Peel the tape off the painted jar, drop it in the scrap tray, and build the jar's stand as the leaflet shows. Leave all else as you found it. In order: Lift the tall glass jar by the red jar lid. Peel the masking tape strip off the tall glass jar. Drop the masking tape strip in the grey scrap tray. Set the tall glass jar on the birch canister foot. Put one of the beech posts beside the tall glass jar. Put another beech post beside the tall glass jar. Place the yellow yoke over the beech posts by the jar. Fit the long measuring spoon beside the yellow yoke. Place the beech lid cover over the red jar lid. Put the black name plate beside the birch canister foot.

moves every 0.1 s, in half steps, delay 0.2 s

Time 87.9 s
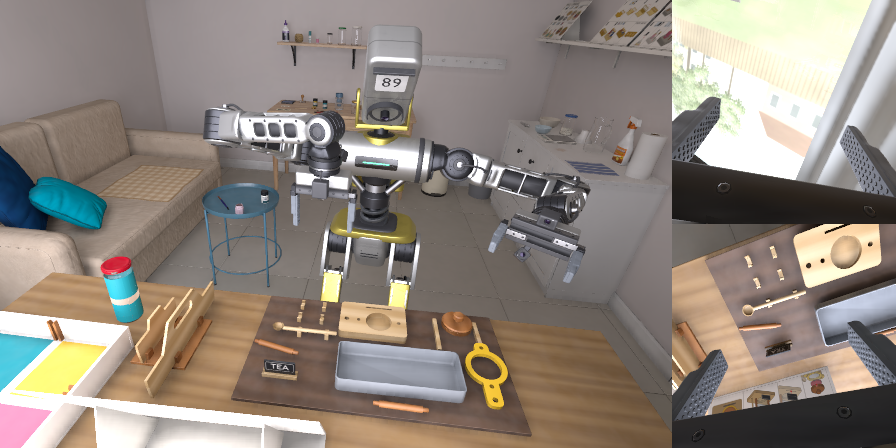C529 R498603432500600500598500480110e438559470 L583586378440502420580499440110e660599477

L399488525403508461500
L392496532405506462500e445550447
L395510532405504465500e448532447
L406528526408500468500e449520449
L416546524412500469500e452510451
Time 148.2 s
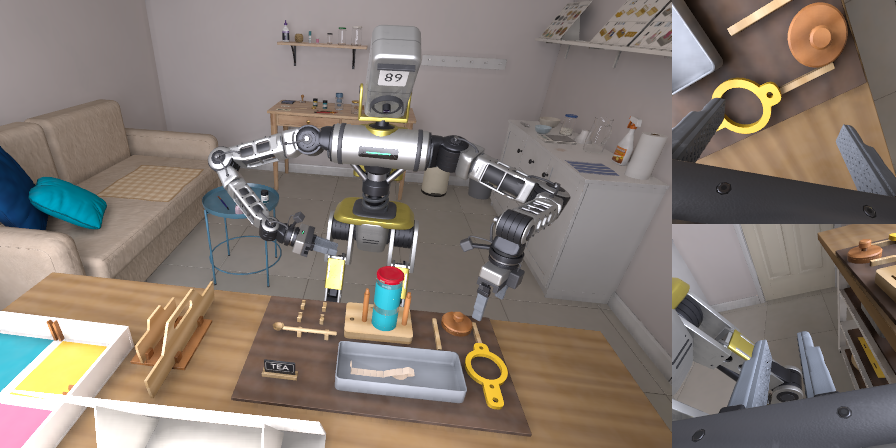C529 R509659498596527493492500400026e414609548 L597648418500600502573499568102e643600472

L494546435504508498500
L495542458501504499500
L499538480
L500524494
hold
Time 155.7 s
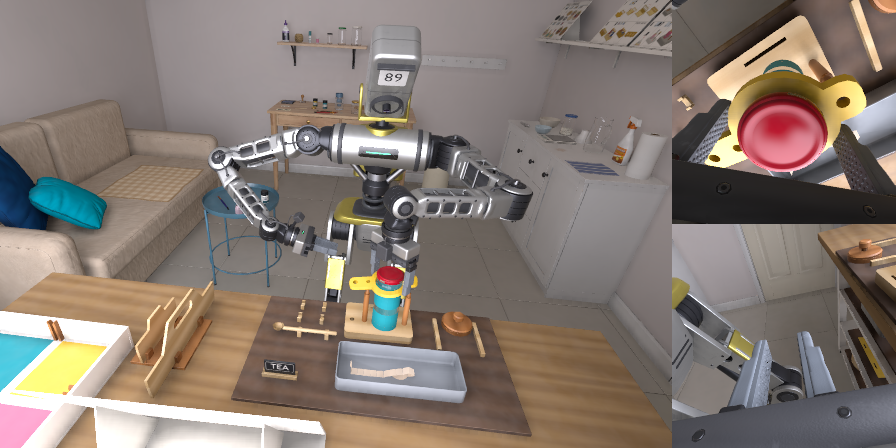C529 R509659498596527493492500400026e414609548 L540642434501600500564500423093e609592453

L500512500
L500512500
L500510500
L500510500
L500510500
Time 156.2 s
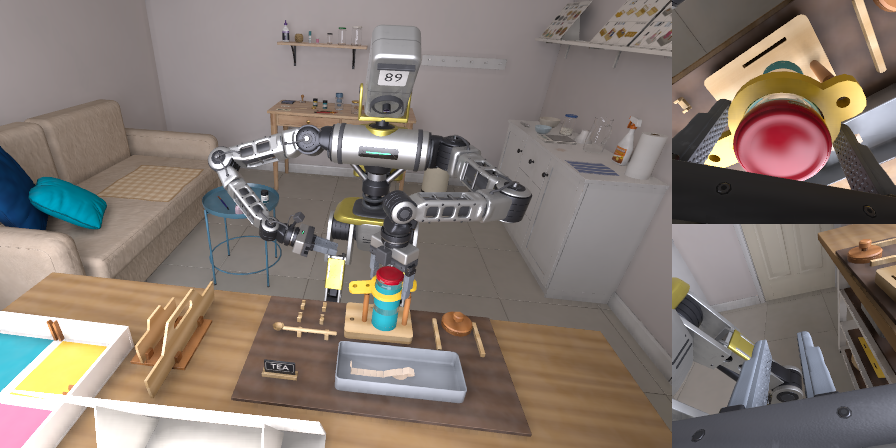C529 R509659498596527493492500400026e414609548 L540645434501600501564500423093e609593453

L500510500
L499510499
L500512500
L501514499
L501512499
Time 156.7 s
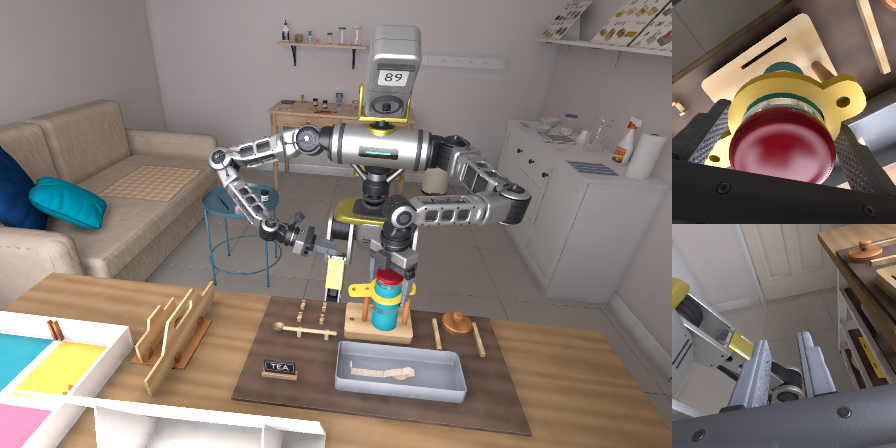C529 R509659498596527493492500400026e414609548 L540648434500600500564500423093e609594453

L500512500
L500512500
L500512500
hold
hold
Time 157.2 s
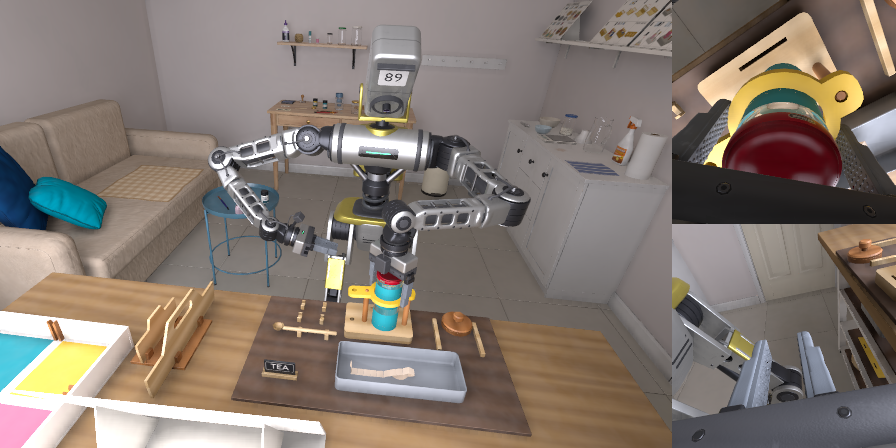C529 R509659498596527493492500400026e414609548 L540651434500600500564500423093e609596454

R480502468498502509512 L500502500500500500513
R459502438496502516500 L499498499
R447502419495502520500
R444502413493504523500 L499492499
R441502411494504524500 L500480500
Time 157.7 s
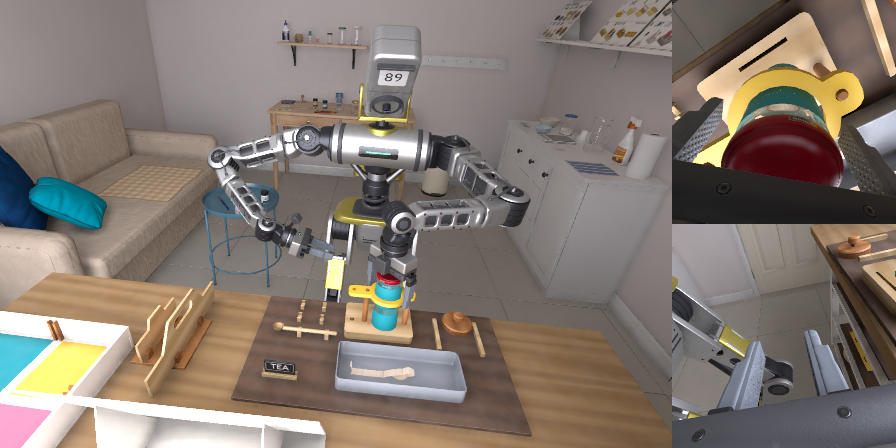C529 R505660492594532491491498400038e414608546 L540651434500600501564500423106e609596454

R440502408494504524500 L500462500
R439502407494504524500 L500440500
R439504409494504524500 L503422500
R439504409493506526500 L516418504500496500500
R439502409493506526500 L531424507500490500500
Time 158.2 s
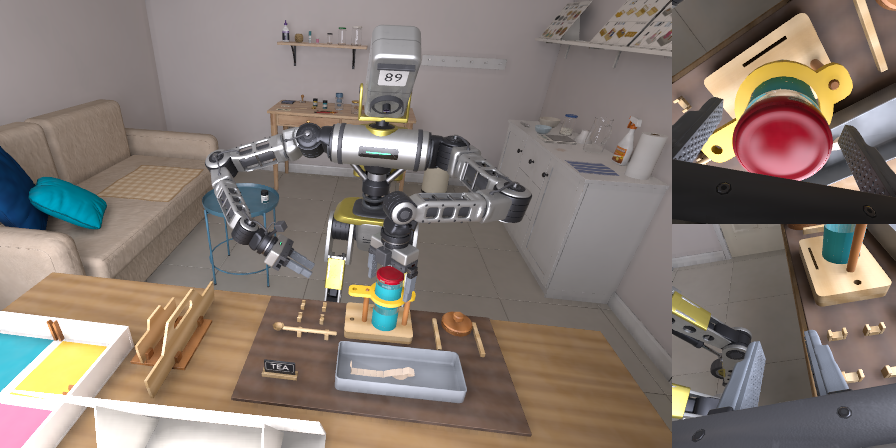C529 R489660468585551486490490401038e414609537 L540643434500600500564500423106e609592453

R439500409494504524500e513498444 L559440513499480501500
R439502409494504524500e516496441 L583456519496472502500
R444502413493504523500e517496443 L597470521496468502500
R451504423494504522500 L599478522499468501500
R472514445495502514500 L600486524499466501500
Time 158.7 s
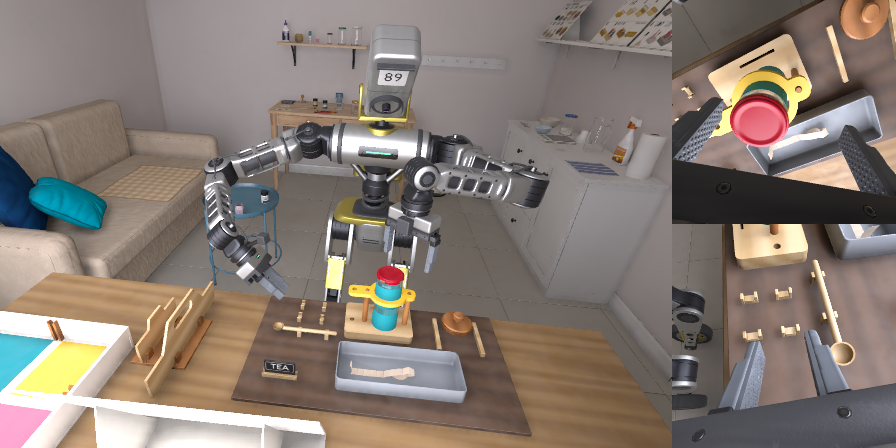C529 R473661443571567480489482402038e418609523 L552625437499600498574499432106e620584456

R494524468498502509500 L602494522496466502500
R504520487 L602504525496466502500
L600510524499468501500
L594516521499470501500
L583518519497472500500
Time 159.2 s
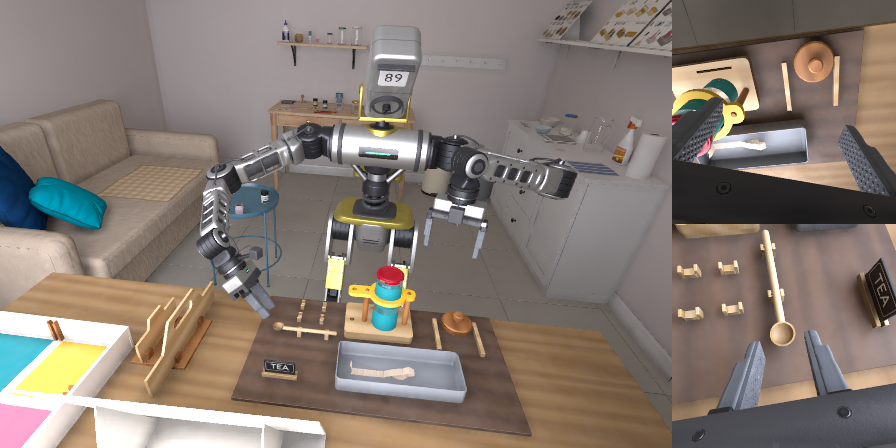C529 R467664430563574476489478403038e422610514 L579622443498600494591499459106e645585471

L567518515497476500500
L550514510499484501500
L527508506500492500500
hold
hold
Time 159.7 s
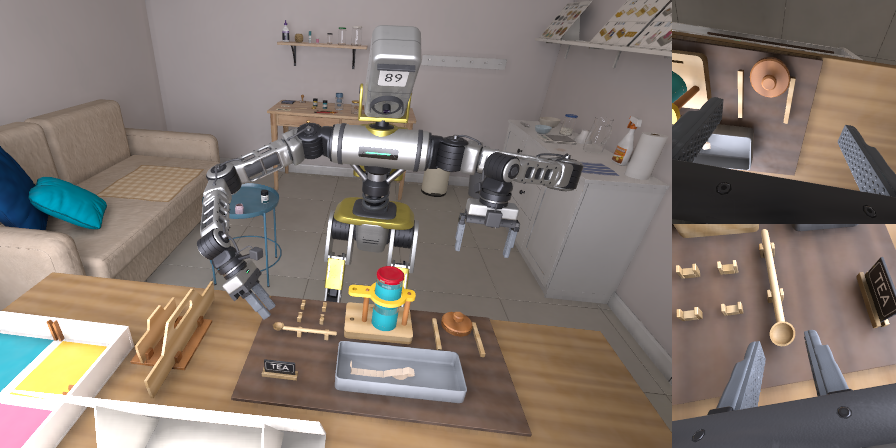C529 R467665431562574476489478403038e422610514 L599626448498600492598500481106e660587490

L500500500500500500500
L500500500
R508514497
R522538490503500500500
R531552490
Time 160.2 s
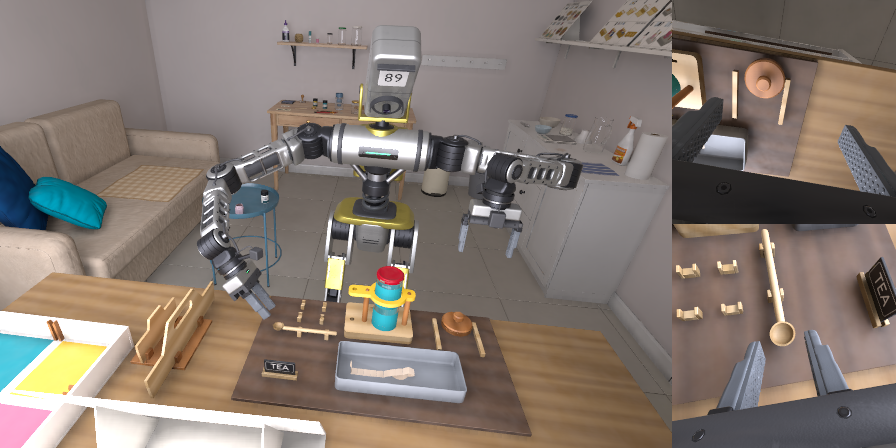C529 R467665431562574476489478403038e422610514 L600627448498600492598500482106e660587491

R529548489503500500500
R518534492
hold
hold
hold
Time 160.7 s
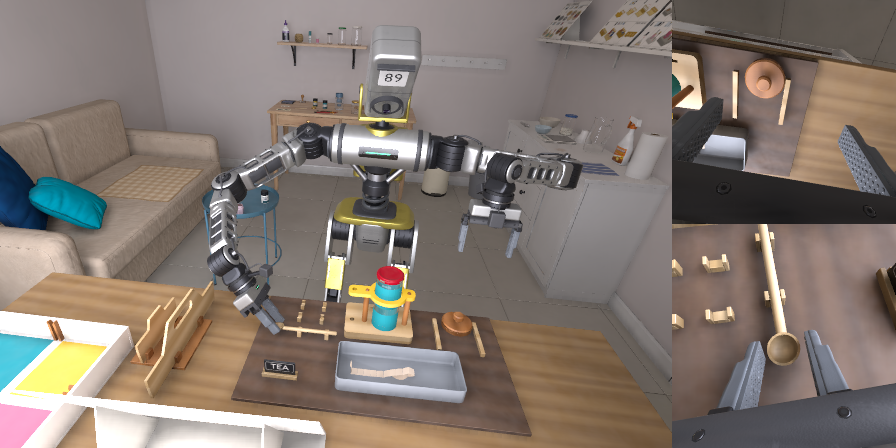C529 R473675428563575478489480403038e427616509 L600627448498600492598500482106e660587491

R500500500
R500500500500500500462
hold
hold
hold
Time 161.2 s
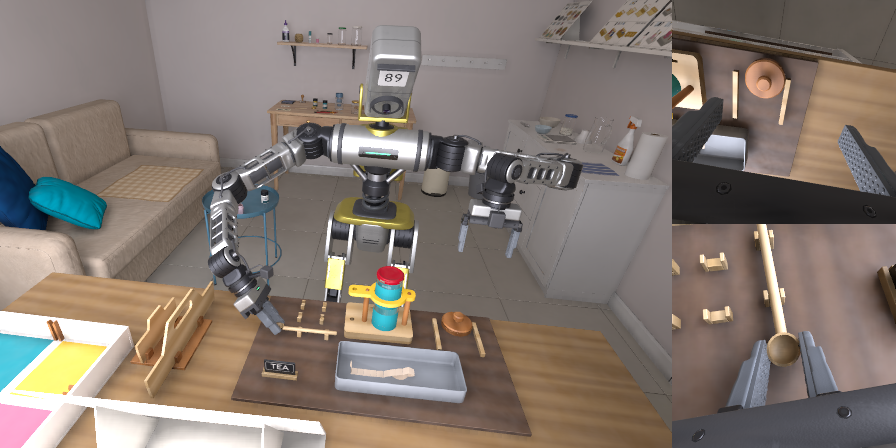C529 R473676428563575478489480403028e427616509 L600627448498600492598500482106e660587491

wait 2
R501462499499500501500
R503424497496496504500
R509404487489488515500
R517402478484480526500
R521400471480474533500
R524400468476472538500
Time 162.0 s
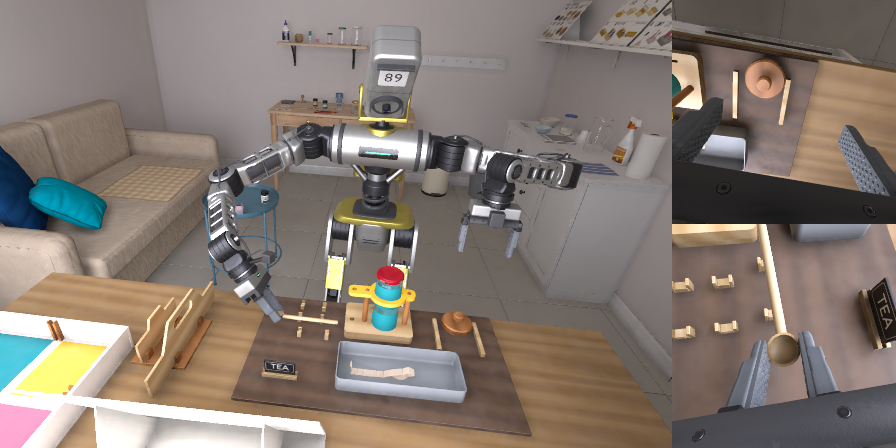C529 R474663427560577477494476403027e424610509 L600627448498600492598500482106e660587491

R530400470474468541500
R536402476471466544500
R543404482468464547500
R549408491466462550500
R555416502466460553500
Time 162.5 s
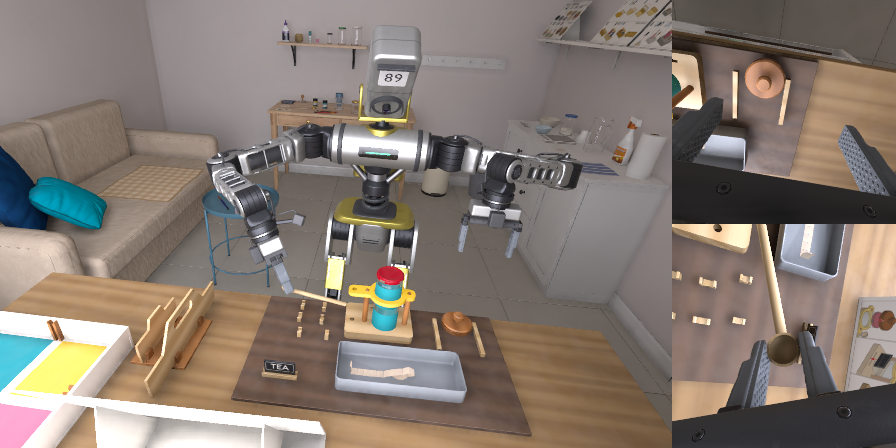C529 R481636419536589471532459414027e428596499 L600627448499600492598500482106e660587491

R559426510467460551500e527442473
R563436520467462551500e531442474
R569446528467462551500
R575460539467460551500
R580468549467460551500
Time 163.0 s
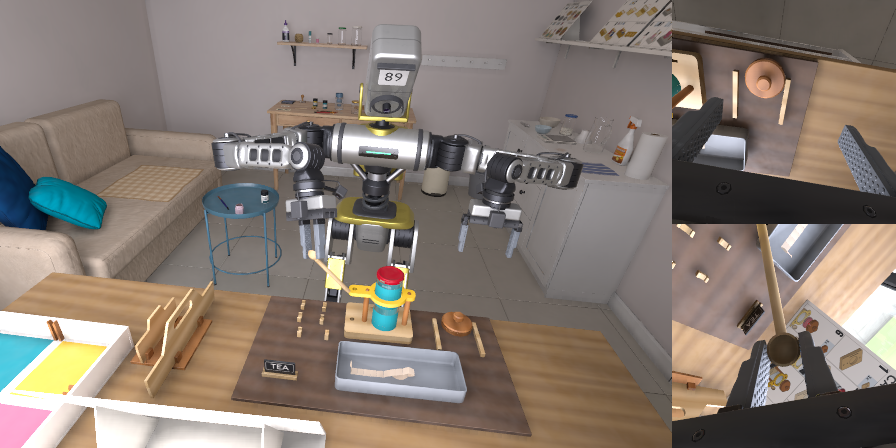C529 R496614420508586450577463448027e435580491 L600627448499600492598500482106e660586491

R579478556468464547500
R573488553474468541500
R548512536483478528500
R524530519492490515500
R507526507
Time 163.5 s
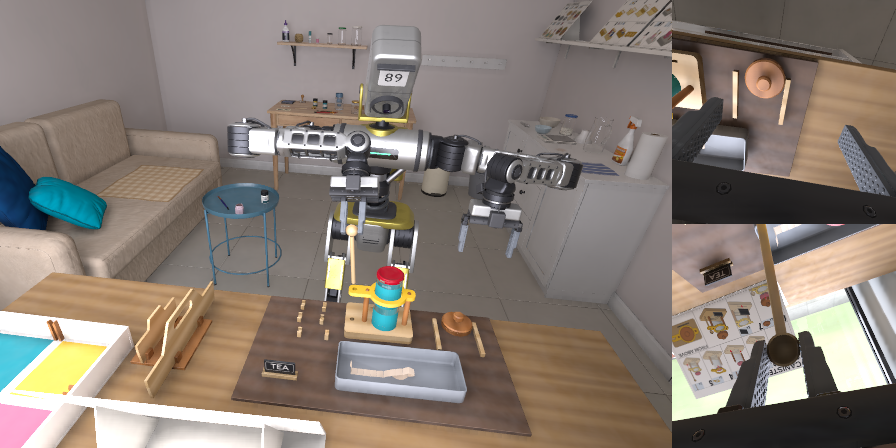C529 R516606433494568427599494486027e448570484 L600627448498600492598500482106e660587491

R501510501500498500500
R500502500
hold
hold
hold
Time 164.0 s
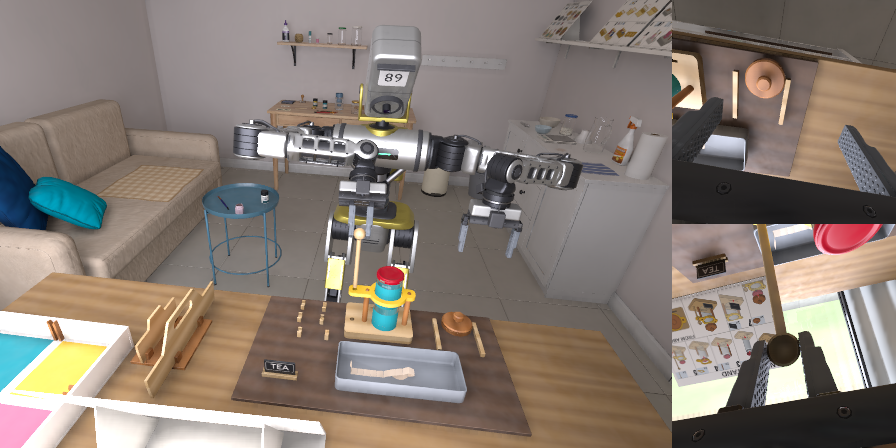C529 R519611436494565424600500491027e451570482 L600627448498600492598500482106e660587491

R500502500
R500506500
R500508500
R500508500
R500506500
R500508500
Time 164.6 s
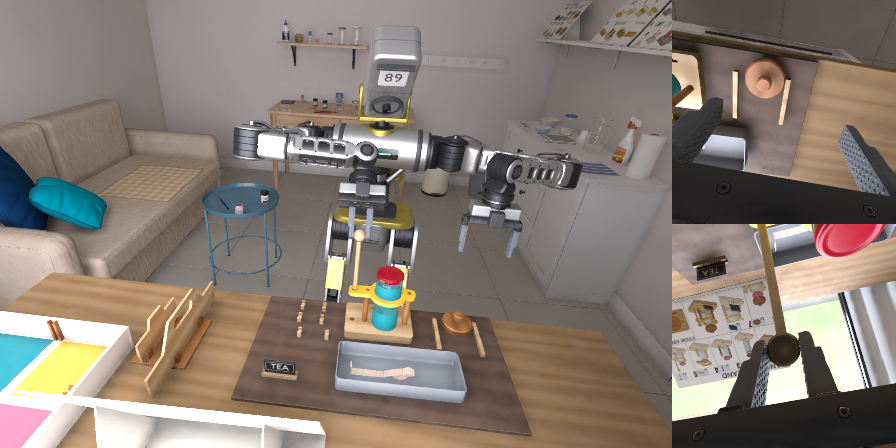C529 R519612436494565424600500491027e451571482 L600627448498600492598500482106e660587491

R500510500
R500512500
R500510500
R500506500
hold
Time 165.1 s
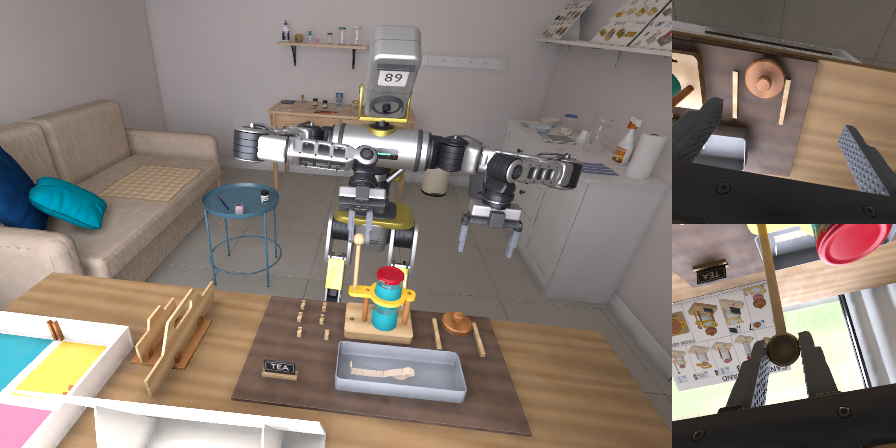C529 R519614436494565424600500491027e451572481 L600627448498600492598500482106e660587491

hold
R500484500
R500470500
R500476500
R500490500
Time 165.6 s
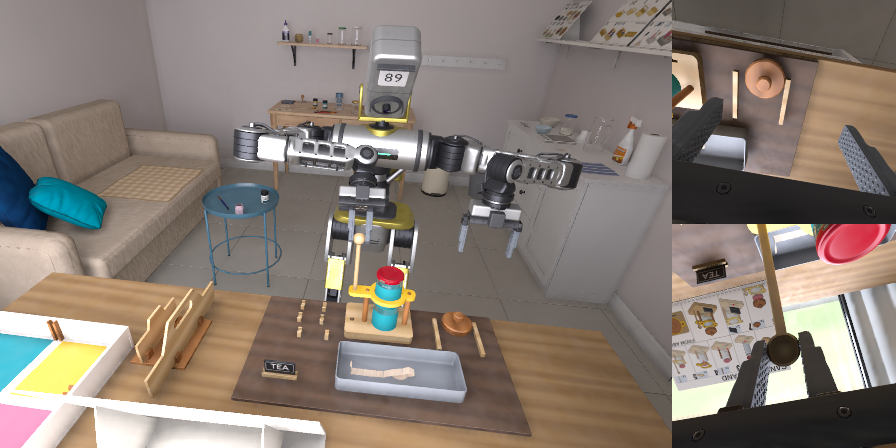C529 R519613436494565424600500491027e451572481 L600627448498600492598500482106e660587491

hold
hold
R499502501506500500500
R497502503510500498500
hold
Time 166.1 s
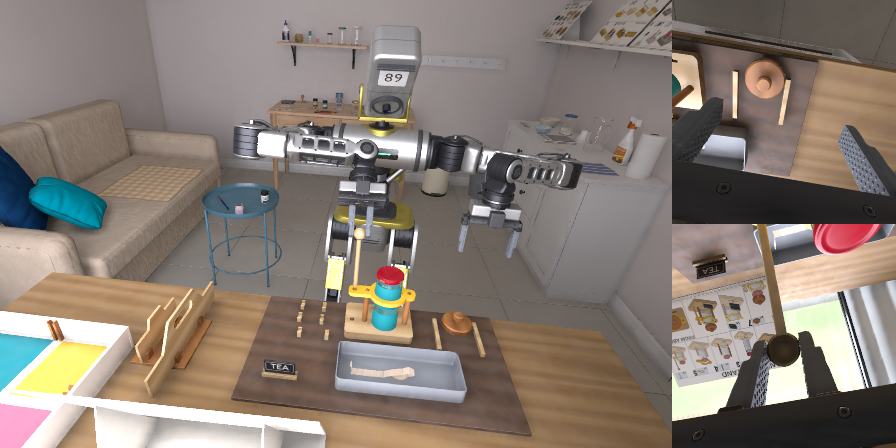C529 R519611436494565424600500491027e451570482 L600627448498600492598500482106e660587491

hold
hold
R501502499
R500506497501500501500
R499508499
R500506500
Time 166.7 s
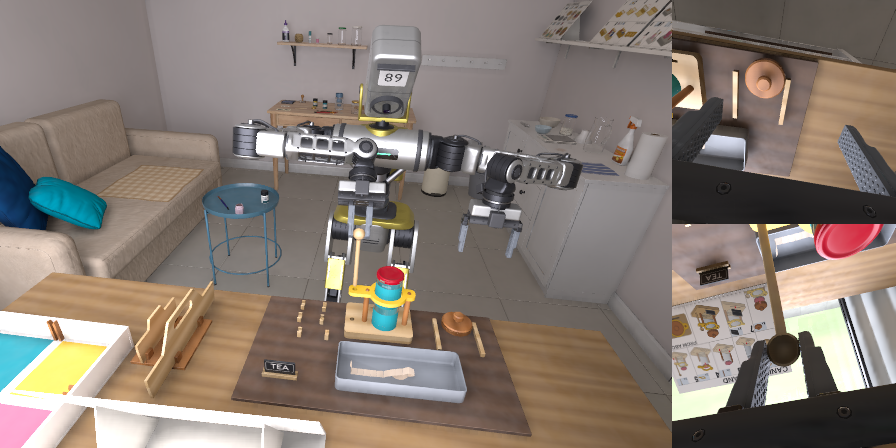C529 R519611436494568427600499491027e450570482 L600627448498600492598500482106e660587491

R500506500
R500510500
R500512500
R500512500
R501512501
